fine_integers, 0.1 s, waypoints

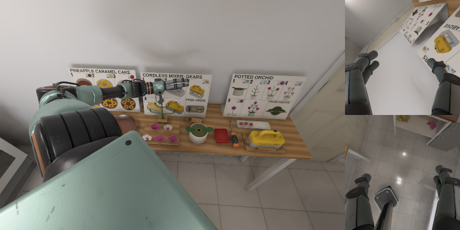R 380 -494 640, 35 -30 -89, -45 -89 12, 126, tips 0 -75 146, 12 74 147, -12 74 147. L 530 502 333, 89 -45 -7, 24 60 -76, 100, tips 0 60 146, 12 -57 147, -12 -57 147. Base. Head 50 50. Camera 101 60 833, 41 49 -77, 77 -64 0
37993,-49404,64043,27845,-6238,6201,12610,0,-7492,14557,1152,7370,14671,-1152,7370,14671,52959,50240,33269,-3468,17096,-10021,10013,0,6007,14603,1152,-5716,14697,-1151,-5716,14697,0,0,0,8772,8716

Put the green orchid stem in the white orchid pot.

38082,-49414,64030,27847,-6241,6216,12610,0,-7487,14560,1152,7360,14675,-1151,7360,14675,52369,50470,32869,-4859,16260,-11056,8544,0,5407,14603,1151,-4616,14697,-1151,-4616,14697,-23,-23,-3,8746,8714
